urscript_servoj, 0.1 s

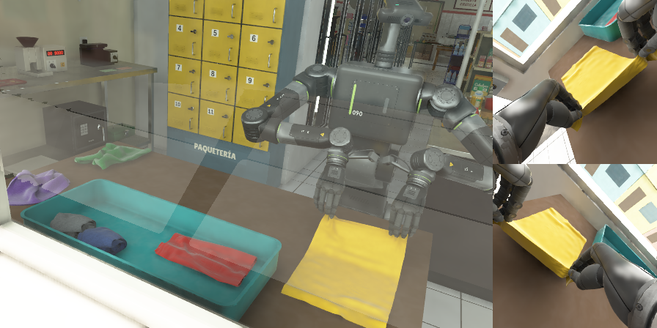R joints 64 22 -85 114 25 -87 80, 427 7 905, 7 2 -100, 99 16 7, 0, tips 19 48 121, 19 58 127, 5 47 122, -13 47 122, -27 49 109. L joints 34 51 -48 127 28 -76 51, 426 189 905, 7 -1 -100, -99 15 -7, 0, tips 15 -38 124, 21 -50 125, 5 -47 126, -12 -47 122, -28 -49 110. Torso joints 332. Base. Camera 1489 221 1463, -83 -40 -38, -46 88 9
servoj([1.1186, 0.3924, -1.4816, 1.9969, 0.4343, -1.5265, 1.3930]) # right
rq_move(255) # right
set_thumb([0.019, 0.048, 0.121]) # right
set_index([0.019, 0.058, 0.127]) # right
set_middle([0.005, 0.047, 0.122]) # right
set_ring([-0.013, 0.047, 0.122]) # right
set_little([-0.027, 0.049, 0.109]) # right
servoj([0.5943, 0.8886, -0.8426, 2.2099, 0.4856, -1.3294, 0.8931]) # left
rq_move(255) # left
set_thumb([0.015, -0.038, 0.124]) # left
set_index([0.021, -0.050, 0.125]) # left
set_middle([0.005, -0.047, 0.126]) # left
set_ring([-0.012, -0.047, 0.122]) # left
set_little([-0.028, -0.049, 0.110]) # left
set_torso([0.332])
set_base([0.000, 0.000, 0.0000])

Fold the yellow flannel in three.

servoj([1.0857, 0.3919, -1.5167, 2.0353, 0.4289, -1.5549, 1.4340]) # right
set_thumb([0.020, 0.073, 0.106]) # right
set_index([0.020, 0.034, 0.116]) # right
set_middle([0.005, 0.044, 0.120]) # right
servoj([0.5377, 0.9119, -0.8610, 2.2525, 0.4690, -1.3388, 0.9256]) # left
set_thumb([0.020, -0.073, 0.106]) # left
set_index([0.019, -0.029, 0.115]) # left
set_middle([0.005, -0.037, 0.120]) # left
set_ring([-0.012, -0.048, 0.122]) # left
set_little([-0.028, -0.049, 0.109]) # left
